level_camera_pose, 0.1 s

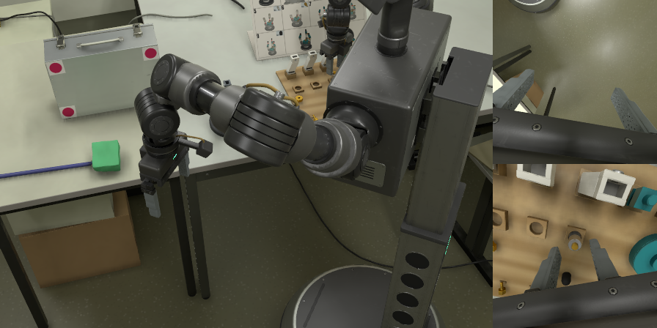R 255 1422 1843, 1 100 0, 72 0 69, 42. L -186 1011 921, 0 100 0, -42 0 -91, 110. Base. Camera 1494, -2 71 70, 100 3 0
R564855711501600500572500569042 L453753480500600500458500409110 B500500500

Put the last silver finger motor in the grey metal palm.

R564860711
